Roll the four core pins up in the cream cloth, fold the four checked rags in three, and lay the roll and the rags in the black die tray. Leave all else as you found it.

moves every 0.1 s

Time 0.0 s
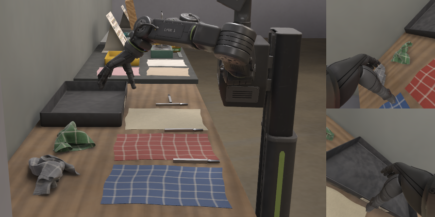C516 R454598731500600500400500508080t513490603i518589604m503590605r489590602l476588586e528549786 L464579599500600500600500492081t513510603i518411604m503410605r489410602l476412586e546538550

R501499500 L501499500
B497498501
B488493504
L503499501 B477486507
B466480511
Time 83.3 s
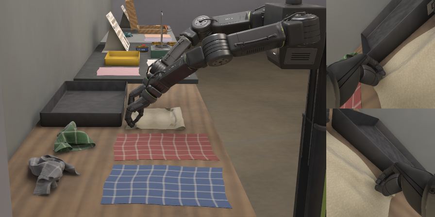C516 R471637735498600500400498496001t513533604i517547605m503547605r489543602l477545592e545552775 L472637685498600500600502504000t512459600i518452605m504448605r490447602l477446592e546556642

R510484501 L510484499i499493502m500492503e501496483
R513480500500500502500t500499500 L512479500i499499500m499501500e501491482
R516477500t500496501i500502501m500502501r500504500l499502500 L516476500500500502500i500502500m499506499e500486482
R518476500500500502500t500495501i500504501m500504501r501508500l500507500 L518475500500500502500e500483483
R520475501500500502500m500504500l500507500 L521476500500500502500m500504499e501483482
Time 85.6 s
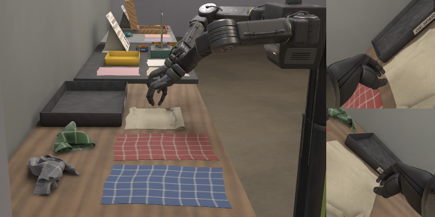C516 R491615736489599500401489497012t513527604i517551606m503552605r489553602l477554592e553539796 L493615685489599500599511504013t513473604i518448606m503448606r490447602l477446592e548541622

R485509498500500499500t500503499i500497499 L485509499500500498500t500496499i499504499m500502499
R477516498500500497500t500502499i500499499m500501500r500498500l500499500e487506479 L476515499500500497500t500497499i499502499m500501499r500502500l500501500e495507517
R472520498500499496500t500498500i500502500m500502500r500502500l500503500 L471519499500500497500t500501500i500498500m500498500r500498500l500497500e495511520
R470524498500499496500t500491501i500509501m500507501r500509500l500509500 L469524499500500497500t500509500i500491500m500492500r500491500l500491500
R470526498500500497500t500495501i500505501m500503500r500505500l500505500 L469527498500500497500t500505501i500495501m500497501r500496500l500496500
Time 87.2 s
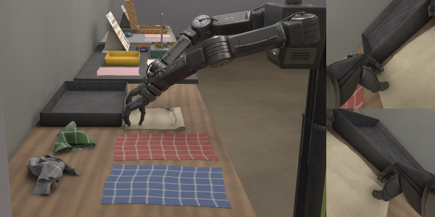C516 R470636735498600500400498496029t513518604i518560605m503561605r489561602l477563592e545551776 L471636684498600500600502504030t513482604i518440605m503440605r489439602l476438592e547557641

R504503501500501500500 L501503499
R504505501 L501504499501500499500
R504505501 L501504500
R502504500 L501504500
L502504500
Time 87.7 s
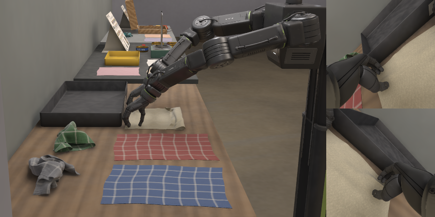C516 R471637735498600500400498497029t513519604i518560605m503561605r489561602l477563592e545552776 L471637684499600500600501504030t512482604i518440605m503440605r489439602l476438592e547558641

hold
Rt500498501 L501503500
Rt500499501r500496500l500496500 Lt501494500i500503500m500501500r500505500l500504500
Rt500508499i500496499m500498499r500495500l500495500 L501502500t502478494i500512497m500506498r500506500l500506500
R501502500t501516496i500491498m500495499r500495500l500495500 Lt504465485i499519494m500510497
Rt502521494i500489498m500494499 Lt504467484i499519494m500511497r500504500l501504500
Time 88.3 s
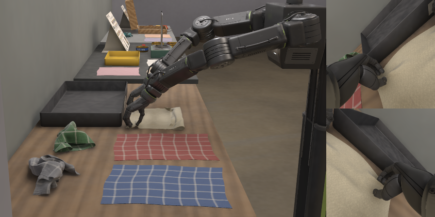C516 R471637735499600500400499497021t512525603i517557604m503559604r489556602l477558592e545552776 L471637684499600500600501504003t514463600i517450603m503445603r489444602l476443592e547559642

Rt502517494i500491498m500494499r500498500l500498500 Lt503480489i500513495m500508498r500504500l501504500
R502501500t501510497i500493499m500495500r500497500l500497500 L502500500t499521508i501492503m500496503r500498500l500499500
R502501500t500505499i500495499m500496500r500496500l500496500 L502501499t499521508i501491503
R502499500t500503500r500496500l500496500 L502499500i500490504
R501499500t500505499i500494499m500497500r500496500l500496500 Lt499510503i500490503m500495502r500499500
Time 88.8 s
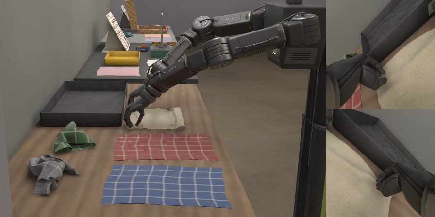C516 R471637735498600500400498497000t514539600i518550604m503551604r489552602l476554592e545552776 L471637685498600500600502504011t513471603i518448604m503447604r489444602l477443592e547559641

Ri499493498m500497499r500496500l501496500 Lt499508502
Rt501506498i499492498m500497500 Lt499506501i501492501m500497501
Rm500497500r500497500l500497500 Lt499507501
Rt501503499i500494498m500498500l500498500
Rt500500501i500495499m500499500r500498500l500498500 Lt499507501i500494501
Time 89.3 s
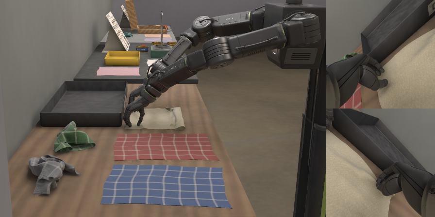C516 R471637735498600500400498497000t514539600i517549604m503548604r489547602l477549592e545552776 L471637685499600501600501504019t513475604i518443606m503444605r489444602l477442592e547558641

Rt500497502i500497500m500501501r500498500l500498500
Rt500502500i500495499m500499500 Lt500498500i500503500m500504500r500504500l500505500
R501502499t501510495i500491497m501497499r500498500l500498500 Lt500496500i500505500m500505500r500505500
Rt502514493i499490496m501495498 Li500506500m500505500r500505500l500505500
Rt502513494 Lt500496500i500507500m500505500r500505500l500505500
Rm500497499 Lt500496500i500507500m500505500r500505500l500505500
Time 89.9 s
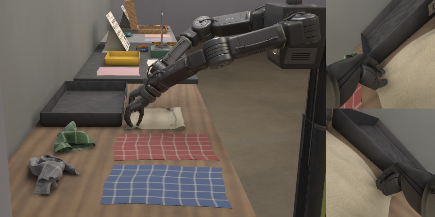C516 R471637735498600500400498497000t513540601i517547604m504546604r489544602l477546592e545552776 L471637685498600501600502504012t512473604i518448606m503450605r489449602l476448592e547558641

R501503500 Lt500496500i500507499m500505500r500505500l501505500
Rm500496499r500499500l500499500 Lt500496500i500508499m500506500r500505500l501505500
Lt500495500i500507499m500506500r500505500l500505500
Ri500490497 L501503499t500495500i500505499m500505500r500505500l500505500
Lt500494500i500505499m500505500r500505500l500505500
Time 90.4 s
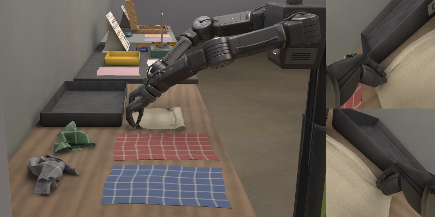C516 R471637735498600500400498497000t512540601i517547604m504546604r489543602l477545592e545553775 L471637685499600501600501504000t512470605i518457605m503457606r489456602l477456592e547558641

Rt503512494i500490496r500499500 L501502499t500493500m500505500r500505500
Ri500490496m500496498l500499500 Lt500496499m500503499
Rt502513494 L501503499t502480493i498508497m501506497
Lt504463480i497517491m502511493l500501500
R502502500 Lt508453466i496524485m502515491
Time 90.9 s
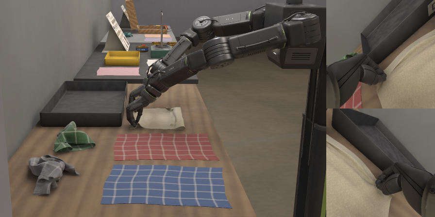C516 R471637735498600500400498497000t513540601i518545604m503546604r489542602l477544592e545553775 L471637685499600501600501504000t511463604i517460605m503462605r489462602l477460592e547559642

Lt509457468
hold
R501503500i499490496
hold
Rt502513494r500499500
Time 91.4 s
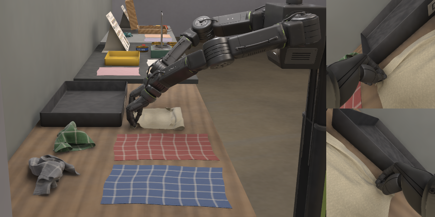C516 R471637735498600500400498497000t513540601i518545605m503546604r489542602l477544592e545553776 L471637685499600500600501504000t511461604i518463604m503461605r489462602l477460592e547558642

hold
Lt508464472i496522486
Rm500495498l500499500
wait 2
R503499500 L503498499
R505495500 L505495499500500501500
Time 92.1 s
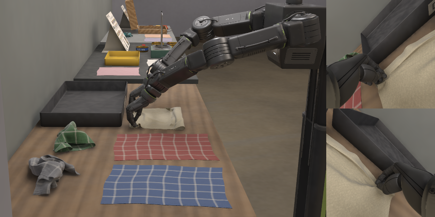C516 R471637735498600500400498497000t512540601i518544604m503546604r489541602l476543592e545552776 L471637685499600500600501504000t511453601i518463604m503463604r489462602l477460592e547558641

R507490501500500501500t503513494 L507490500
R508485500m501495498 L509486500t508469474m502512492
R510483500i499490496 L510484500500500501500t508469475
R510483500r500499500 L510483500
R508485500i498490496 L509486499500500501500
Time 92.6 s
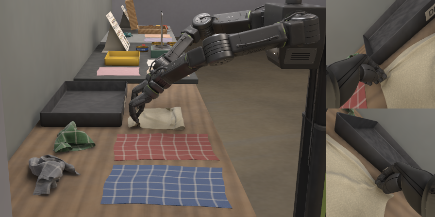C516 R474632735497600500400497497000t512542601i519544604m504546605r489541602l476543592e546549780 L474632685497600500600503504000t511451600i518463604m503463605r489462602l477460592e546554636

R506487500m500494497l500499500 L508488500
R505492500 L505492499
Lt508472477m501507496
Lt501514506i500496501m499493503r500498500l500499500
Li501495501m499491503r500496500l500496500
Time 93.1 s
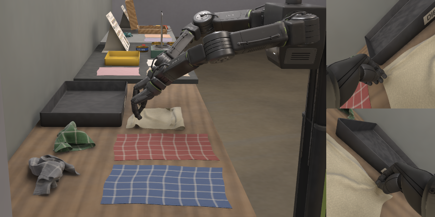C516 R475629736497600500400497497000t511542601i517545605m503545605r489541602l476542592e547547782 L476629685497600500600503504000t511450600i518462604m504467602r489462602l477460592e546552634

Li501496499
R501499499500500501500 Lt500503502i501502498m499493502
Lt500501501i500503499
Lt499506503i501500501m499493503
Lt498512504i500498501m499493503
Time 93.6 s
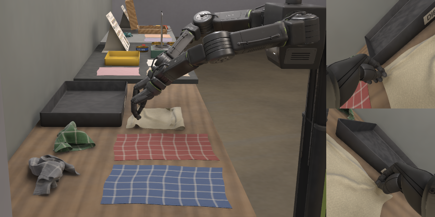C516 R475629735497600500400497497000t511542601i517545605m503545605r489541602l476542592e547547783 L476629685497600500600503504000t512452602i520460604m504464601r489458602l477457592e546552634

Li500498501
Li500499501
Li501499501
Lt497511503
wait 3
Lt497507502i501501500m499494503
hold
hold
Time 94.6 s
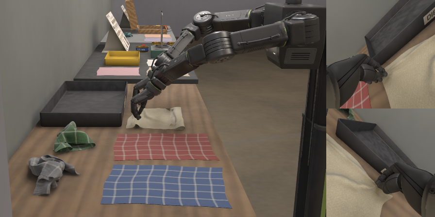C516 R475629735497600500400497497000t511542601i517545605m503545605r489541602l476542592e547547783 L476629685497600500600503504000t512453602i522459605m504464601r489458602l477457592e546552634

hold
Lt496510503i500499501
hold
hold
hold
Lm498493504
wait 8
Li500499500
Li500499499m499493504
Lt496509503i501499499
Li501499499
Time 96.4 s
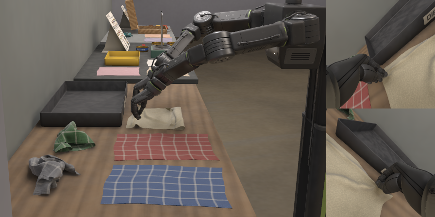C516 R475629735497600500400497497000t511542601i517545605m503545605r489541602l476542592e547547783 L476629685497600500600503504000t512455602i522459605m504464601r489458602l477457592e546552634

Li501498499
Lt495509502
hold
hold
Lt496504501i500501499m499495503
L500500501t495506502i500502499m498494503r500499500l500499500
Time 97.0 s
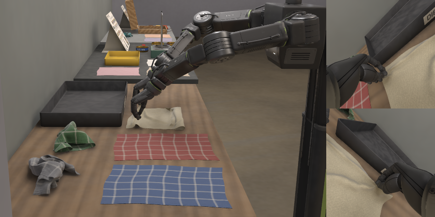C516 R475629735497600500400497497000t511542601i517545605m503545605r489541602l476542592e547547783 L476629685497600500600503504000t513455602i522458604m504464601r489458602l477457592e546552634

L497501502499500500500t495511503i500496501m499489504r500495500l500495500
L494503504t495515503i500494501m499488503r500494500
L493505505499500499500t495522503i500487500m498483503r500490500l500491500
L493507504t495513503i500496500m499492503r500498500l500498500
L494509504t498511501i499494501m500492502r500495500l500494500
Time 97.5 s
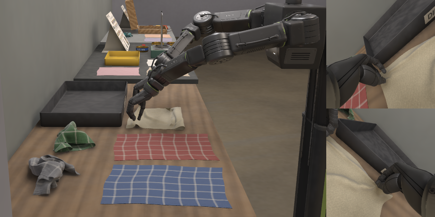C516 R475629735497600500400497497000t511542601i517545605m503545605r489541602l476542592e547547783 L473631686498600499600502504009t508471606i522449604m502450604r489450602l477449592e546554638

L495510502t501503500i499498501m501497501
L497511502t502508499i499493500m501492500r500491500l500491500
L498509501t502509499i499491500m501491500r500491500l500491500
Lt502508499m500493500
Li498496500
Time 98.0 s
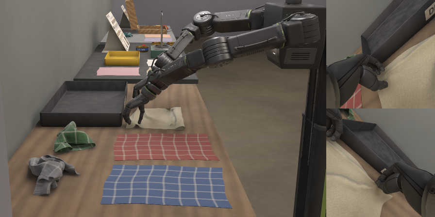C516 R475629735497600500400497497000t511542601i517545605m503545605r489541602l476542592e547547783 L471635687498600499600502504028t510481605i521441605m503440605r489440602l477439592e547558643

Li498499500
Lt501500500
L502499499
Li499500500
Lt501500500i499500501
hold
L502502498501500500500
L502505498
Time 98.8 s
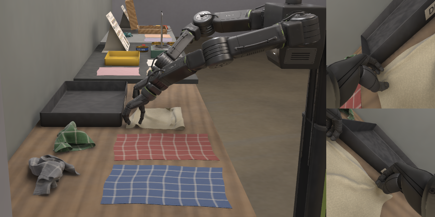C516 R475629735497600500400497497000t511542601i517545605m503545605r489541602l476542592e547547783 L471635687498600499600502504030t512482605i518439606m503439605r489439602l477438592e547558642

L502506498
L501504499
L502503499
hold
L502502499
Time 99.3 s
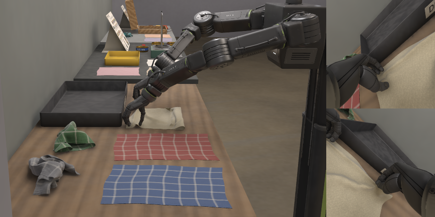C516 R475629736496600500400496497000t511542601i517545605m503545605r489541602l476542592e547547782 L471637687498600500600502504030t512482604i518440606m503439605r489439602l477438592e547559643

L501502499t501497500i500504500m501502501r500503500l500502500
Lt501495500i500506500m501504501r500505500l500505500
L501502499500500500500i500506500m500505500r500505500
Lt500495500i500506500m500506500r500505500l500505500
Lt500495500i500506500m500506500r500505500l500506500
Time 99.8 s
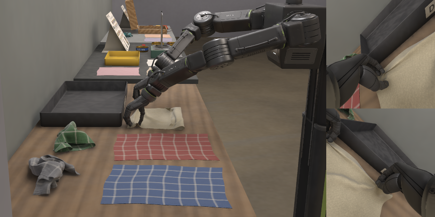C516 R475629735496600500400496497000t511542601i517545605m503545605r489541602l476542592e547547782 L471637687498600500600502504021t513479605i518447606m503445605r489445602l476443592e547559643

Lt500495500i500506500m500505500r500505500l500506500
Lt500494500i500507500m500506500r500506500l500506500
Lt500494500i500507500m500506500r500506500l501506500
Lt500493500i500507500m500506500r500506500l501506500
Lt500492499i500508498m500506499r500506500l500506500
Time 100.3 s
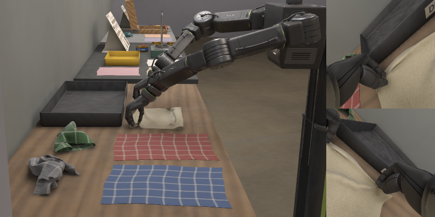C516 R475629735496600500400496497000t511542601i517545605m503545605r489541602l476542592e547547782 L471637687498600500600502504007t512474605i518456606m503454606r489454603l477453592e547559643

L501502499t500492499i499507498m500506500r500506500l500506500
Lm500505500r500506500l500506500
Lt500497499m500505500r500505499
Lt501492498i500503499m500501499
L502501499t502484495i499507497m500502498
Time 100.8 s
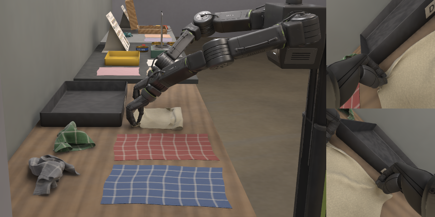C516 R475629735496600500400496497000t511542601i517545605m503545605r489541602l476542592e547547782 L471637687498600500600502504000t512473605i518461605m503460605r489461602l477460592e547559643

Lt503476491i499511495m500503497
L501502499t503475490i498512494m501504497
hold
hold
Lm500504498
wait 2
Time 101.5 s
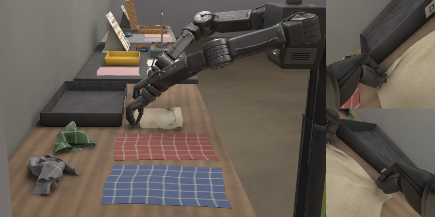C516 R475629735496600500400496497000t511542601i517545605m503545605r489541602l476542592e547547782 L471637687498600500600502504000t512469605i519460605m504459604r489462602l477460592e547559643

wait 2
R503498500 L504496499
R505496499 L507491499
R507494499500500501500 L510485498500500501500
R509492499 L513480498m500505498
R511491499500500502500 L515478497500500502500
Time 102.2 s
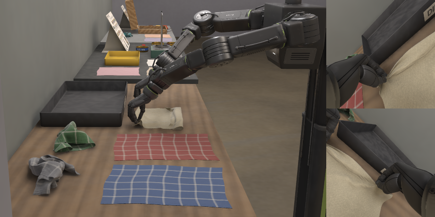C516 R477628735496600500400496497000t511542601i517545605m503545605r489541602l476542592e547546784 L473633686498600500600502504000t512468604i519460605m504459605r489462602l477460592e547556638

R511491499 L517478497500500502500
R511492499e502494505 L518480497500500502500
R510492499500499501500e500493502 L518482497500500502500
R509493499e501493503 L518485497500500502500
R508494499500500501500e502497504 L516487498500500502500
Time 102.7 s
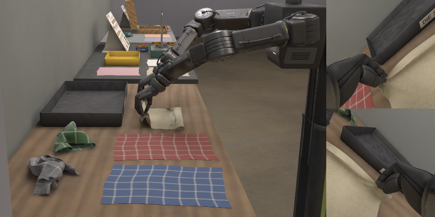C516 R481624735494600500400494496000t511542601i517545605m503545605r489541602l476542592e548543787 L480625685494600500600506504000t512468604i519460605m503459605r489462602l477460592e547551630

L511491498
R503497499
hold
hold
hold
hold
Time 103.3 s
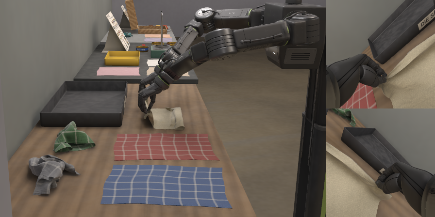C516 R481623735493600500400493496000t511542601i517545605m503545605r489541602l476542592e549543788 L482623685493600500600507504000t512468604i519460605m503459605r489462602l477460592e547549628

hold
R507493500501499501500 L507494500500501500500
R513487500 L513488500500501501500
R519481501500498502500 L519482500500502501500e502486488
R523479501 L523479500500502502500
R527479501500497501500 L527479500500502501500
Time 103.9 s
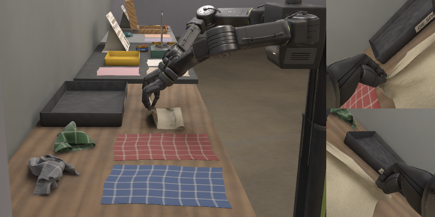C516 R486618735492600500400492495000t511542601i517545605m503545605r489540602l476542592e551540792 L487618685492600500600508502000t512468604i519460605m503459605r489462602l477460592e548546624

R529479501500497501500 L530480500500502501500
R532483501500497502500e512490517 L533483500500503501500
R535486501500497502500 L535486500500503502500
R538491501500496502500 L539491501500504502500
R541495502500496502500 L541494501500505502500e505496488
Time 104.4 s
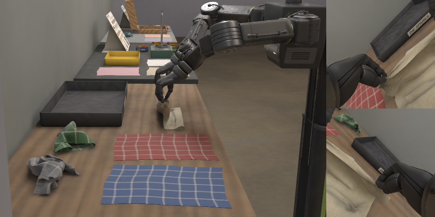C516 R500612735489599499401489490000t511542601i517545605m503545605r489540602l476542592e557537800 L501612686489599501599511498000t512468604i519460605m503459605r489462602l477460592e550542617

R543497502500495502500e515502518 L544497501500505502500e505497488
R545498502500495502500e516502518 L545498501500505502500
R545499502500494501500e515503516 L545499501500505501500
R543501501500495501500e515505515 L543501501500506501500
R541505501499495501500e515509514 L541504501500506501500
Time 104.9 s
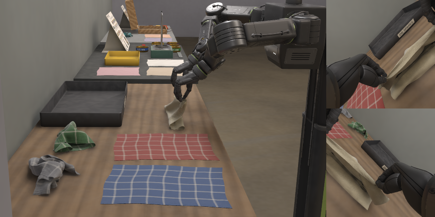C516 R517611736486599498403486483000t511542601i517545605m503545605r489540602l476542592e564538808 L519611686486599502599514490000t512468604i519460605m503459605r489462602l477460592e552542613

R538509501499495501500e513511511 L538509501500505501500
R536514501499495501500e514516512 L536513500500505501500
R533517502500495501500e515523510 L534517500500505501500
R531520502500495501500e514523508 L530520500500504501500
R528521501500496501500 L528521500500504501500
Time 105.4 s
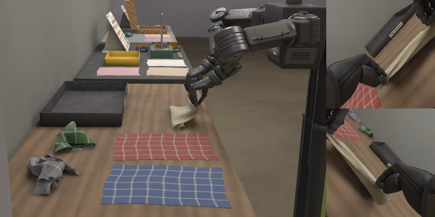C516 R532617737484599496404484476000t511542601i517545605m503545605r489540602l476542592e570546813 L533617687484599503597516483000t512468604i519460605m503459605r489462602l477460592e553547612

R524520501500497501500e510519505 L523520500500503501500
R520518501500497501500e511520505 L520518500500503501500e500512505
R513512500 L514512500e498506507
R507506500 L508506500e498501504
Le499499501
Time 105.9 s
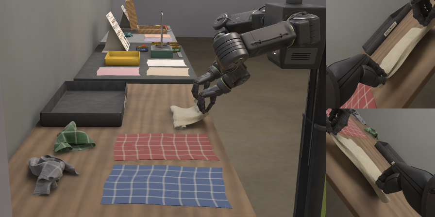C516 R539623737483598496405483472000t511542601i517545605m503545605r489540602l476542592e574552814 L540623687483599503596517480000t512468604i519460605m503459605r489462602l477460592e553552614

hold
hold
hold
R502504500 L502504499500501500500
R503509500500499500500 L503509499
R504515500 L505515499
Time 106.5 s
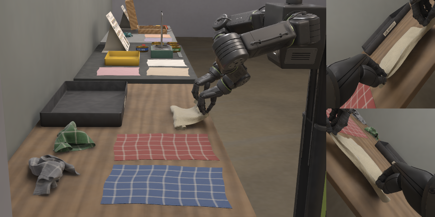C516 R539625737483598495406483472000t511542601i517545605m503545605r489540602l476542592e574553814 L541625687483599503596517479000t512468604i519460605m503459605r489462602l477460592e553553614

R504518500500499500500 L506518499501502500500
R504520500500498500500 L506520499e502512503
R504520499 L506520499
R504518499 L506518500500502501500
R504515499500499500500 L505515500e505515499
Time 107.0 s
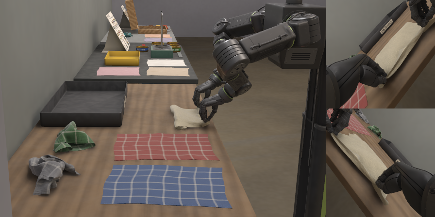C516 R541633737484599495406483470000t511542601i517545605m503545605r489540602l476542592e573557813 L543633687483599504596517477000t512468604i519460605m503459605r489462602l477460592e554558615

R503510500 L504510500
hold
hold
hold
Li497512494
R501499499500500501500t503505497i500494497m501498498r500504500l500504500 L501500499500500499500t503485494i498506497m501501499r500496501l499496500e504504496
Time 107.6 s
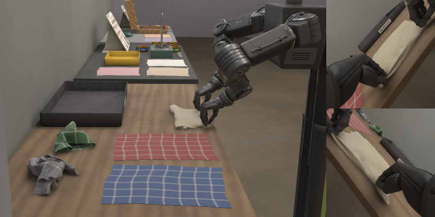C516 R541635737484599495406483470000t511542601i517545605m503545605r489540602l476542592e574559813 L543635687483598504595518476000t512468604i519460605m503459605r489462602l477460592e555561615

Rt502491502i500503500m501505500r500510500l499509501 Lt501498498i499494500m500492500r499489501l498487501
Rt501482503i500509500m500509500r500514501l501511500 Lt501508500i500487500m500487500r499483501l499485500
Rt501481504i500510501m500510501r500510500l500509500 Lt501510500i499486500m500487500r500489500l500486500
Rt500487503m500506501r500507500l500506499 Lt501510501i499488500r501492500l502495499
Rt500495501l500505500 L501499500t500504500i499495500l501497499
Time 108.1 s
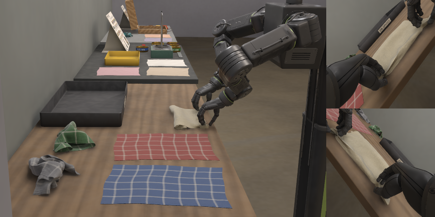C516 R541635737483598495406482470015t513526604i518554605m503554605r489553602l477553592e574559813 L543635687484599504596517476015t512474604i518447605m503446605r489447603l476444592e556562614

Ri500501500 Lm500499500
hold
hold
hold
R503496500500500498500l500501500 L503495499500500499500
R504492500501500496500t500499500i500501500m500501500r500501500 L504490499499500497500t500501500r500499499l500499500
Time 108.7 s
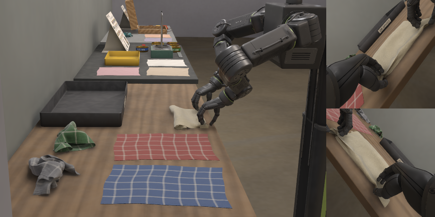C516 R542635737484599495406483469019t513524605i518555605m503555605r489556602l477557592e574559813 L544635687484599504596516476020t512477604i517444605m503444605r489444603l477443591e556562613

R504488500502500495500 L504486499499500495500
R503485500502500494500t500498500i500502500m500502500r500502500l500502500 L504484498498500494500t500502500i500499500m500499500r500498500l500498500
R501483498502502494500t500496500i500503500m500504500r500503500l500504500 L502482496498501494500
R498482497502503494500t500498500i500502500m500502500r500502500l500502500e492487498 L499481493499502495500i500498500m500498500
R494482494502504495500t500494500i500505500m500505500r500505500l500506500e487488493 L496481489499503495500r500499500
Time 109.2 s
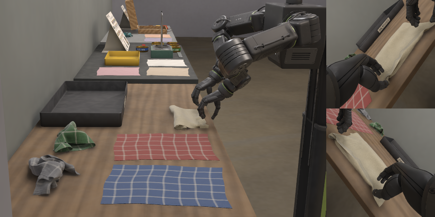C516 R542629737492600498405492471026t512520605i518558606m503559605r489559602l477561592e573554813 L544628685492600502596508475023t512478604i517443605m503443605r489442602l477441591e555556611

R490483492502505495500t500498500i500502500m500501500r500502500l500502500e483487490 L494483486499503495500t500501500r500499500l500499500
R486483489501505495500t500493500i500506500m500506500r500506500l500506500 L492484483499503496500m500499500
R483484488501505495500t500499500i500501500m500501500r500501500l500501500 L490485482499503496500t500502500i500499500r500499500l500498500e508475482
R482485488501504496500t500494500i500506500m500506500r500506500l500506500 L489487482499503497500e508475483
R484488489501503497500 L490490484499502497500
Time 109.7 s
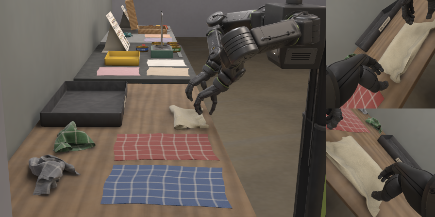C516 R535622733499600499403499478038t512514605i518565606m503565606r489565602l476567592e566549809 L540622678498600501595502470026t512480604i517441605m503442605r489441602l477439591e558546603

R489492492m500504500 L493494489
hold
R499498499500501500500 L499498498
hold
L501499500
